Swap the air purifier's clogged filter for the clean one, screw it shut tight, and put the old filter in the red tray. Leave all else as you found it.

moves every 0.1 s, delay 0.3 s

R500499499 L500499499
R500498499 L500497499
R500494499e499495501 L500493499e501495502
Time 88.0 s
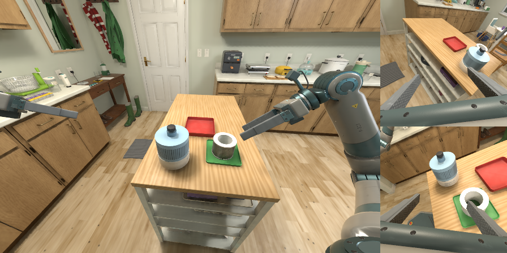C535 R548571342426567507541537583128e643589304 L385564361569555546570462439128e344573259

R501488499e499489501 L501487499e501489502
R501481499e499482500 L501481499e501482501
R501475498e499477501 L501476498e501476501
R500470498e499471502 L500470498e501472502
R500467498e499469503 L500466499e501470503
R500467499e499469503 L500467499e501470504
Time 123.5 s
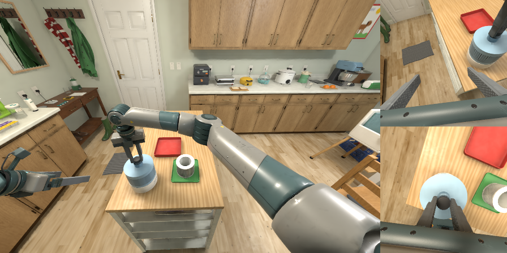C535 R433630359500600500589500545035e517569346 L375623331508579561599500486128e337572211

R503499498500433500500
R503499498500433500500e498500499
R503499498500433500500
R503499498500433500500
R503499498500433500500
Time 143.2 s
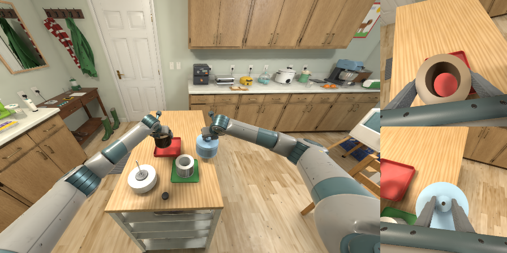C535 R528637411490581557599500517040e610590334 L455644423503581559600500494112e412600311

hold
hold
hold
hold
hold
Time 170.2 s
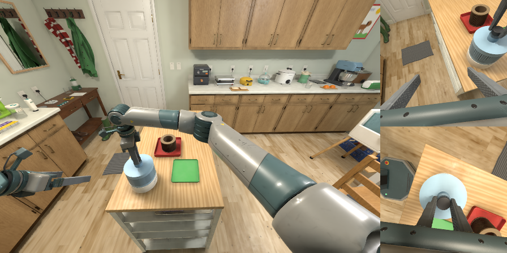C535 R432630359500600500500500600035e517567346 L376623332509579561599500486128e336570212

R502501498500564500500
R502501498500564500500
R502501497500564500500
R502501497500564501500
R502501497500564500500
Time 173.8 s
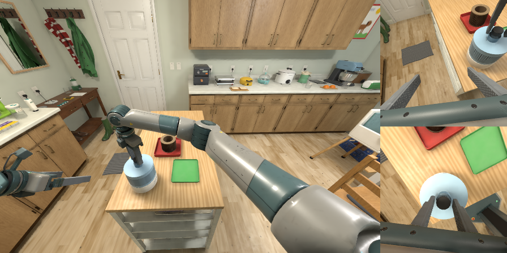C535 R433630359501600500591500458048e516574345 L375624332509579561599500486128e336570212

R502499499500436500500
R501498499500436500500
R501499499499436500500e498498499
R501498500500436500500
R502499499500436500500
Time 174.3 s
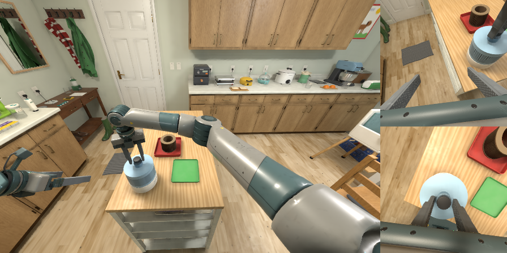C535 R433630358500600501579500561048e516570346 L375624332509579561599500486128e336570212

R502499499500436500500
R502499499499436500500
R501498499499435500500
R501498499500435500500
R501499499500436500500
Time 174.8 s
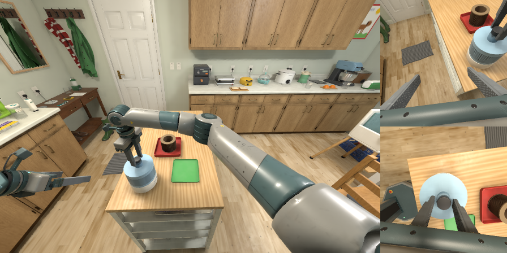C535 R433630359500600500493500600048e517568346 L375624332509579561599500486128e336570212

R502499499500436500500
R502499499500436500500
R502499499500436500500
R501499499500436500500
R501498499500436500500
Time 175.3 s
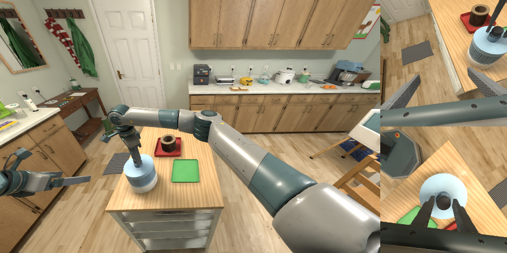C535 R433630359500600500418500557048e517565346 L375624332509579561599500486128e336570212

R501498499500436500500
R502498499500437500500
R502499499500446500500
R502499499500457500500
R501499499500474500500
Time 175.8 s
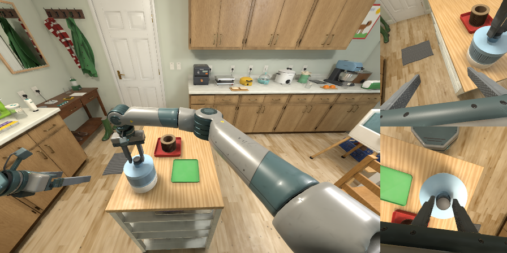C535 R433630359500600500407500463048e517563346 L375624332509579561599500486128e336570212

hold
hold
hold
hold
R502499499500500500460
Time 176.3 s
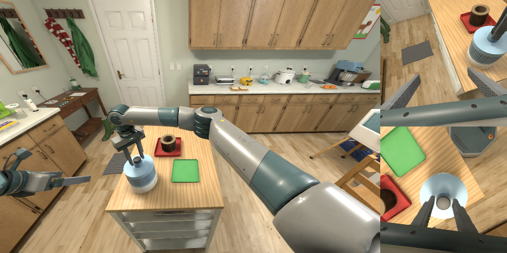C535 R433630359500600500436500424048e517562346 L375624332509579561599500486128e336570212

R502499499500500500460
R502499499500500500460
R501499498500500500490
R501499498500504500490e495506498
R501499498500511500490e496506498
R501499498500522500500
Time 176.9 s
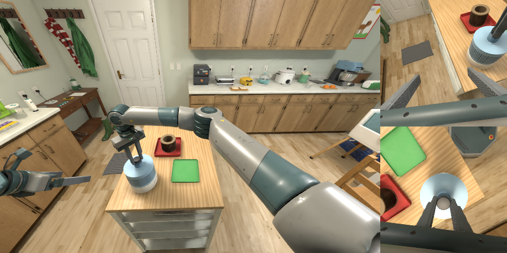C535 R433630359500600500435500424035e517562346 L375624332509579561599500486128e336570212

R501499498500533500500
R501499498500545500500
R501499498500554500500
R501499498500561500500
R501499498500564500500
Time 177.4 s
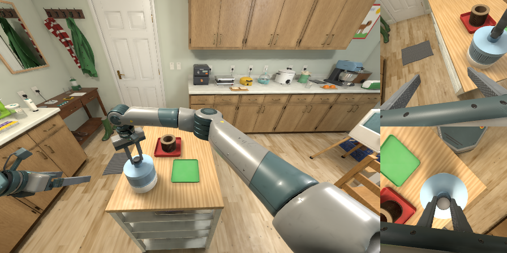C535 R433630359500600500412500452035e517564346 L375624331509579561599500486128e336570212

R501499498500565500500
R501499498500565500500
R501499498500565500500
R502499498500565500500
R502499498500564500500e498508498
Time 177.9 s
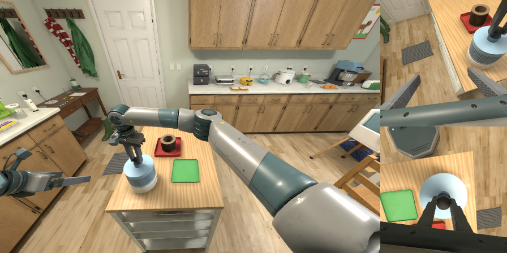C535 R432630358500600500410500544035e517565346 L375624331509579561599500486128e336570212

R502499498500564500500
R502499498500565500500
R502499498500565500500
R502499498500565500500
R502499498500565500500
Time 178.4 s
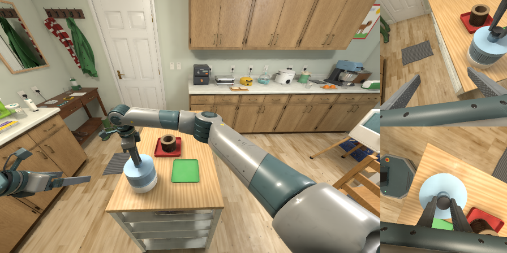C535 R433630359500600500487500599035e517568346 L375624331509579561599500486128e336570212

R502499498500565500500
R502499498500565500500
R502499498500565500500e496509497
R502499498500565500500
R502499498500565500500
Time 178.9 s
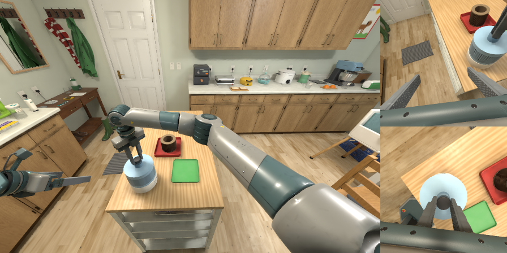C535 R433630359500600500576500566035e517570345 L376624331509579561599500486128e336570212

R502499498500564500500
R501499498500564500500
R501499498500565500500e494512495
R501499498500565500500
R501499498500565500500
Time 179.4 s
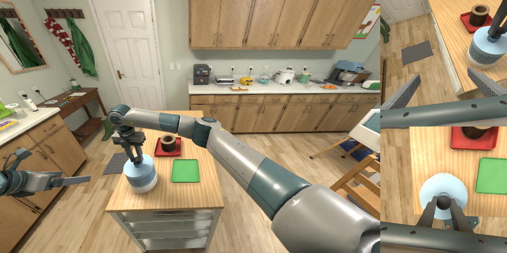C535 R433630359500600500596500473035e516573345 L376623331509579561599500486128e336570212

R501499498500559500500
R501499498500550500500
R501499498500535500500
R501499498500519500500
hold
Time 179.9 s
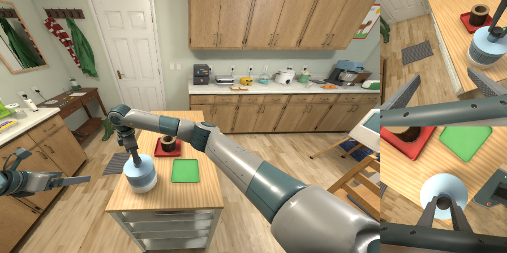C535 R433630359500600500537500407035e515577343 L375623331509579561599500486128e336570212

R501499498500502500500
hold
hold
R501499498500493500513
R501499498500484500500
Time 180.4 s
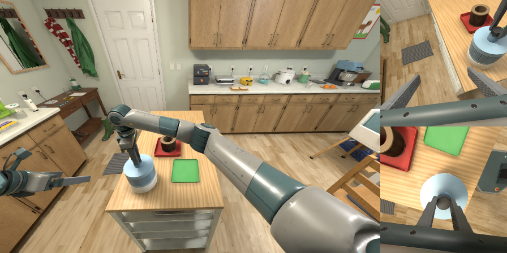C535 R433630359500600500521500402035e515578343 L375623331509579561599500486128e336570212

R501499499500471500500
R502498500500461500500
R502499500501450500500
R502499499500442500500
R501499499500437500500
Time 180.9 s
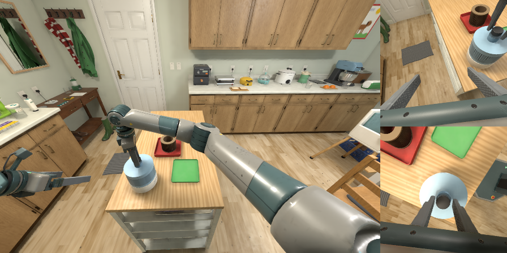C535 R433630359501600500548500413048e515577344 L376623332509579561599500486128e336570212

R501498499500436500500
R502499499500435501500
R502499499500435501500
R502499500500435500500
R501498499500436500500
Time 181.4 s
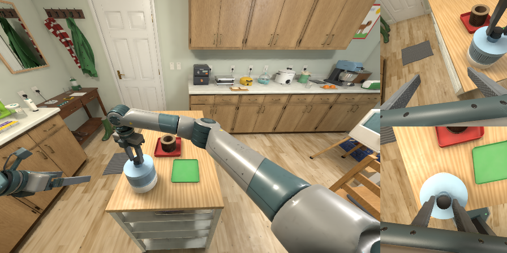C535 R432630358500600500599500487048e516572345 L376623332509579561599500486128e336570212

R501499499500436500500
R501499499500436500500e498498499
R501499499500435500500
R501499498500435500500
R502499499500435500500
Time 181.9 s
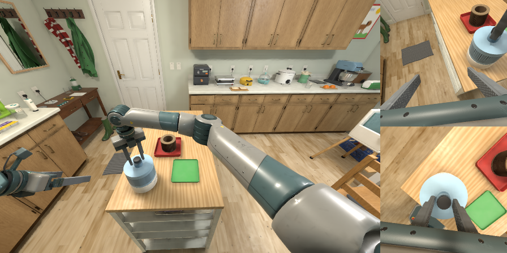C535 R433630359500600500565500576048e517569346 L375624332509579561599500486128e336570212

R502498499500435500500
R502498499499435500500
R501499499499435500500
R501499499500436500500
R501499499500436500500
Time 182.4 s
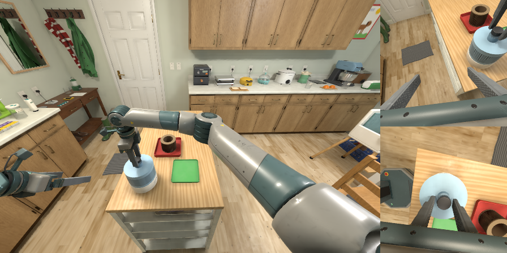C535 R433631358500600500462500592048e517567346 L375624332509579561599500486128e336570212

R502498499500436500500
R502499499500435500500
R501499499500435500500
R501499499500435500500
R501499499500435500500e496502498
